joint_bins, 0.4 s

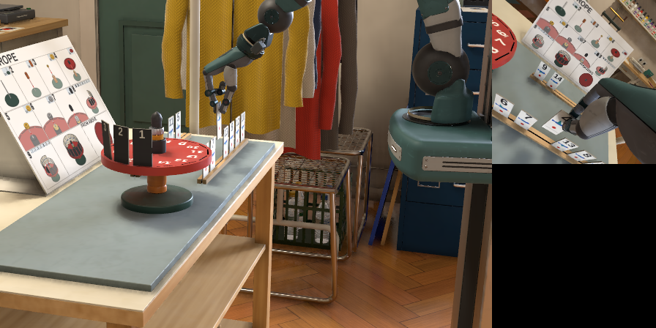R joints 11 8 130 4 5, 521 -74 148, 2 5 -100, 97 -26 0, 0, tips 15 39 124, 17 52 126, 7 44 69. Torso joints 600. Camera 363 1689 541, 5 -96 -28, -100 -6 2

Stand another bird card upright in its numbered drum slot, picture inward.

109 134 90 157 134 1 128 128 128 128 128 128 128 128 128 128
